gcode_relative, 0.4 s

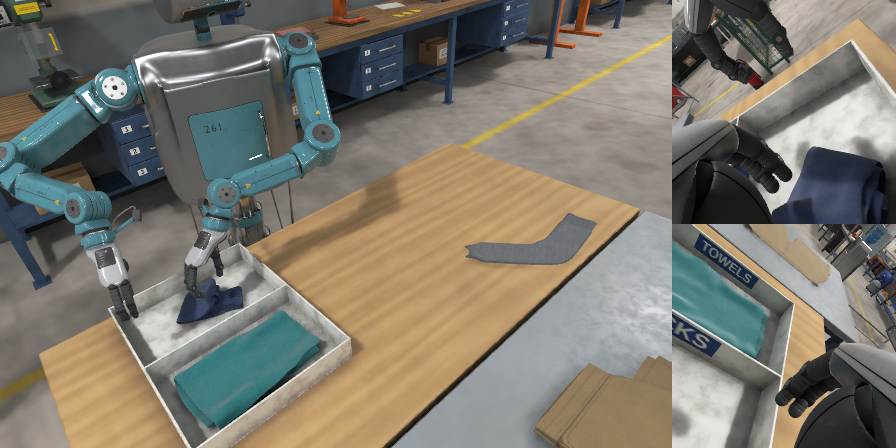R 449 -342 931, 0 0 -100, 100 0 0, 59, tips 15 10 125, 21 84 126, 4 84 125. L 407 -174 883, 0 0 -100, -59 80 0, 61, tips 15 -9 124, 21 -85 126, 4 -85 126. Base. Camera 1301 -170 1594, -77 29 -57, 41 91 -8

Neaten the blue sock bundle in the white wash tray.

T1 G91 G1 X0.0 Y0.0 Z0.0 A0.0 B0.0 C0.0 S59.8
T2 G91 G1 X2.2 Y2.3 Z2.5 A-0.3 B0.0 C15.8 S72.3
T2 M100 (thumb) -0.1 6.3 0.1
T2 M100 (index) 0.0 -5.7 0.1
T2 M100 (middle) 0.0 -6.1 0.0
